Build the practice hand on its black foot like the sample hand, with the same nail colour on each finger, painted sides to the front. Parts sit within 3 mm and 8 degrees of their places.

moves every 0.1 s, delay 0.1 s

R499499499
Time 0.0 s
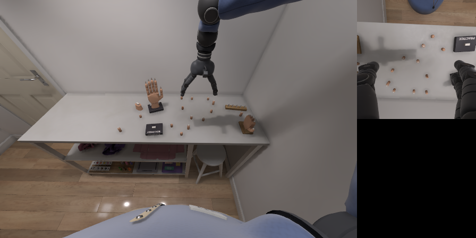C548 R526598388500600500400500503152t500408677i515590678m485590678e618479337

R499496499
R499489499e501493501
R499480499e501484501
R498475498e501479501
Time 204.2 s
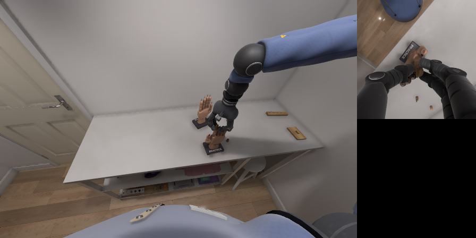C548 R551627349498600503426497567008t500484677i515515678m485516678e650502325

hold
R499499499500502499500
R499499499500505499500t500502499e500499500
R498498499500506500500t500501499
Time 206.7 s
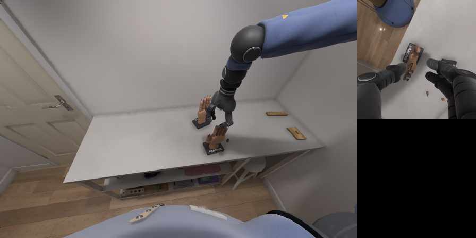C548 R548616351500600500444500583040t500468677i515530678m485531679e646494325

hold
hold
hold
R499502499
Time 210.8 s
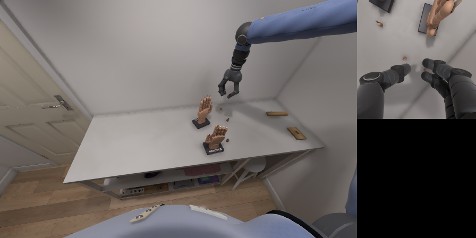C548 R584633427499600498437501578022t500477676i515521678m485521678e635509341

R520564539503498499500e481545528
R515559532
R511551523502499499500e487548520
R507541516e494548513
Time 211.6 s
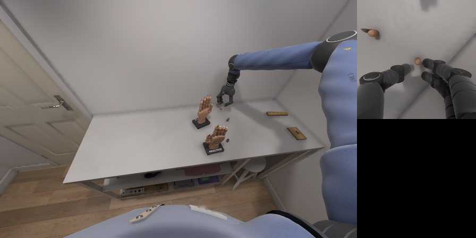C548 R594672447499600499435500576022t500477676i515521678m485521678e627538353

hold
hold
R499502499500499500500
R499506499
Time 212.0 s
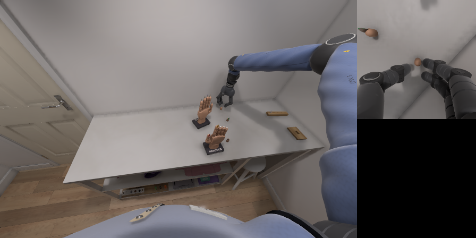C548 R594672448499600500435500576022t500477676i515521678m485521678e628538353

R499511499e498518503
R499515499e501525502
R499517498e498522503
R499516498e495516504
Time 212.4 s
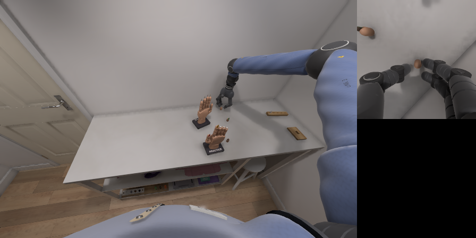C548 R595678448499600499434500575022t500477676i515521678m485521678e628546354

R499511499e496513504
R498507499t500504500i500496500m500497500
Rt500505500i500495500m500496500
Ri500495500
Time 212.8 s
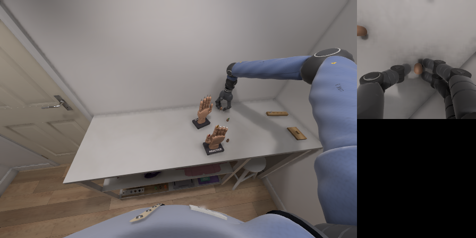C548 R594684448499600499434500576018t500479676i515520678m485520678e627548354

Rt500505500i500495500m500496500
Rt500505500i500495500m500496500
Rt500505500i500495500m500496500
R499499499t500499500i500494500m500501500
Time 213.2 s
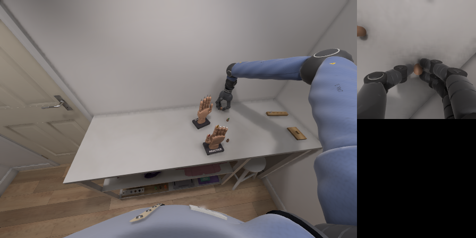C548 R594683448499600500434500576010t500483677i515515678m485517678e627548354

Ri500494500
Rt500504499i500498499m500498499
Rt500507498i500498498m500496499
Rt500506498
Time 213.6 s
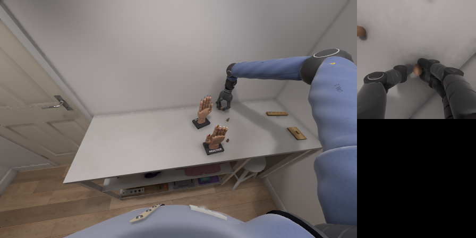C548 R594684448499600500434500576008t500484677i515511679m485517678e627548354

Rt500504499i500497498
R499497499
R500491499500498500500i500497499
R500486498500495500500
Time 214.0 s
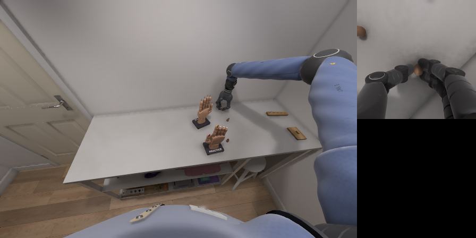C548 R594683448499600500434500575007t500484677i515511678m485517678e628548354

R502487497501490499500
R504491496500485499500
R505495495500478500500
R506498494500472500500e504503498
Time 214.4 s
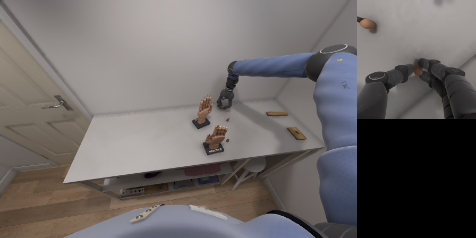C548 R596679447500600500421500561007t500485677i515512678m485517678e629544353

R508498492500467500500t500504498m500495498e505503497
R509498492500464500500t500505498e507504496
R510498492500463500500e506502496
R509498492499463500500m500495499e505503497
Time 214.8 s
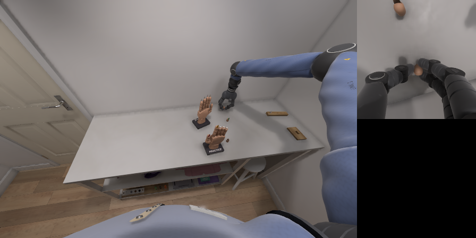C548 R600679444500600500401500514007t500485677i515512678m485517678e634543350

R508498492500463499500e505505497
R509498492500465500500e508505495
R508499492500468500500e506506496
R506499494500474500500e503504498
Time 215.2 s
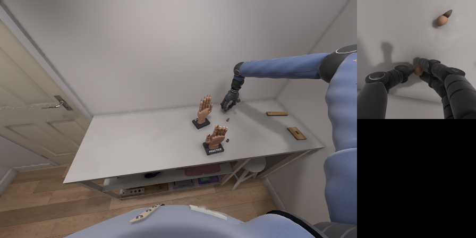C548 R605679441499600500408500460007t500485677i515512678m485517678e638543347

R505498496500480500500
R503500496500486499500
R501503497500492499500
R500506499500497500500
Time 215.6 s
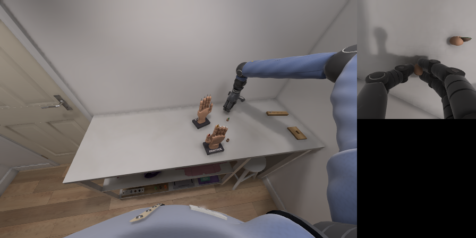C548 R606679439500600500423500436007t500485677i515512678m485517678e639542346

R499504499500499500500t500503499i500498500
hold
Ri500498499
hold
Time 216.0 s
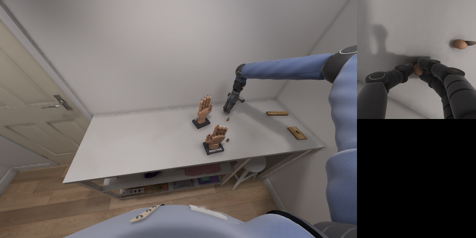C548 R606681439500600500424500435007t500485677i515512679m485516678e638543347

hold
R500501498502502501500i500499500m500496499
R500503498504505502500m500497499
R501504497504506503500t500503499
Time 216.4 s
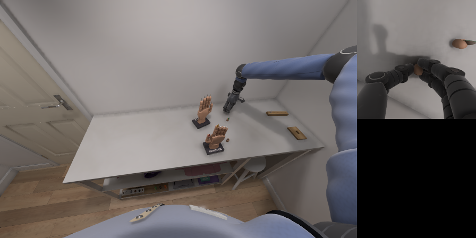C548 R607682439499600502423501437007t500485677i515512678m485517679e641544345

R499503497504505503500i500499500m500497499
Rt500502499m500498499
hold
R498500499t500501500m500499500
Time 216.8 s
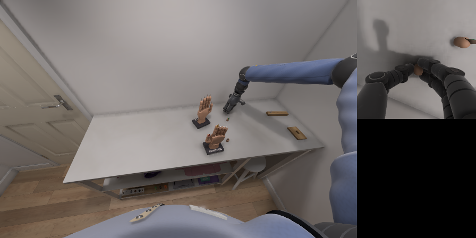C548 R607683439496600506419501441007t500484677i515511678m485517678e644545342

Rt500499500i500501500m500501500
Rt500498500i500503500m500502500
Rt500497500i500505500m500504500
Rt500496500i500506501m500505500
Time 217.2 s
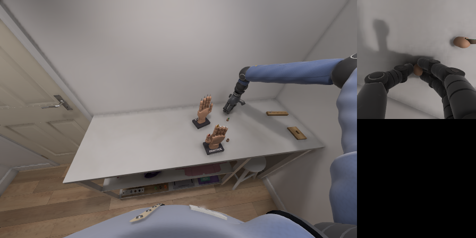C548 R607683439496600506419501441010t500483677i515512678m485518679e645545342

Rt500494500i500511501
Rt500494500i500511501m500500499
Ri500510501m500499500
Rt500499500i500508501m500499500
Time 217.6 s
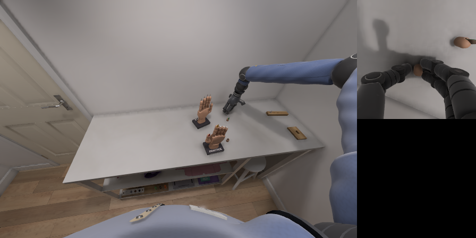C548 R607683439496600506419501441021t500477677i515519677m485522678e645545342

Rt500501500
Ri500502501
Ri500500501
hold
Rt500501500i500499501
R499498499t500505500i500497501m500495500
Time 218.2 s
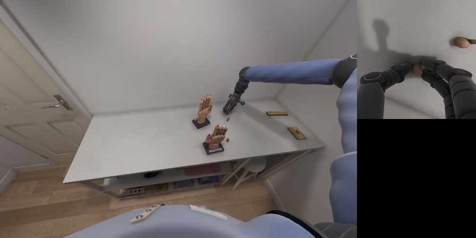C548 R607683439496600506419501441021t500478677i515521678m485521678e645545342

R499490499i500496501
R499480499t500501500i500499500m500499500
R501469499500502500500t500503499i500497499m500498499
R504465498500505500500t500501500m500499500
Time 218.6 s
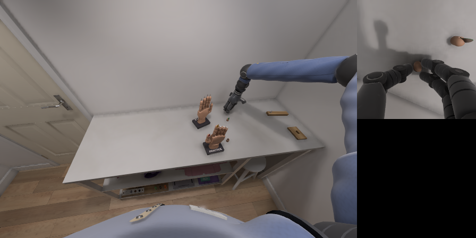C548 R607675439496600507418501442014t500481677i515518678m485518678e646541340

R507474498500509500500e503491497
R511485498500512499500e501496499
R515494498499516499500i500499500e503504498
R519498497499519499500e504507497
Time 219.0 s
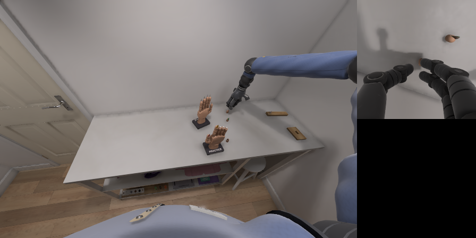C548 R613669438498600507409501458012t500482677i515517678m485517678e649539338

R524498497500523499500e505506496
R527498496501527498500
R531497496501531498500
R535498495501534498500
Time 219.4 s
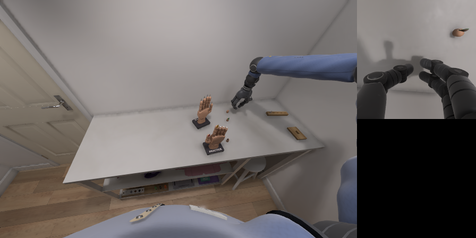C548 R623668437502600507400503492011t500482677i515516678m485516678e652540335

R537498496502536498500
R539499496504539498500e508511493
R540499495504540498500e508508492
R540497495505539498500
